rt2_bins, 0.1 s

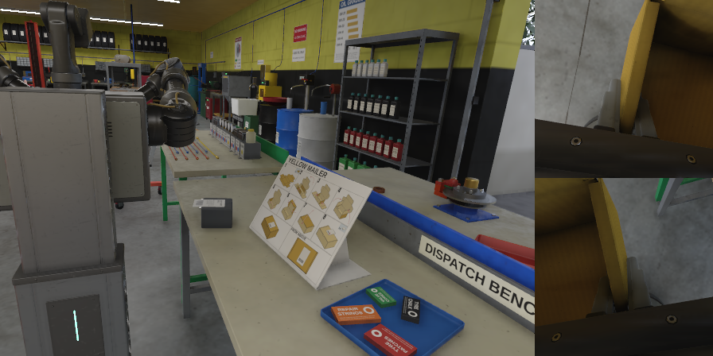R 464 -120 935, 45 -1 -89, -1 -100 0, 9. L 464 115 935, 46 0 -89, 0 -100 -1, 9. Base. Camera -940 -151 1327, 90 -35 -28, -35 -94 5

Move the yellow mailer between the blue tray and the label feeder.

0 128 128 128 128 128 128 240 128 128 128 128 128 128 241 107 128 125
